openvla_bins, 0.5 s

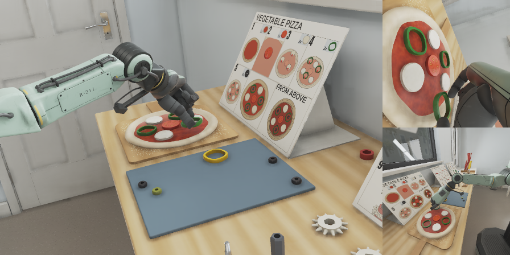R 7 -18 1041, 67 67 32, -6 -38 92, 27, tips 22 26 129, 21 90 134, 8 54 79, -13 50 70. Base. Camera 1299, -12 -91 -39

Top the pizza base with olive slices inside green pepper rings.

125 142 145 128 128 128 50 128 128 128 128 128 128 128 128 128 128 128 128 128 128 128
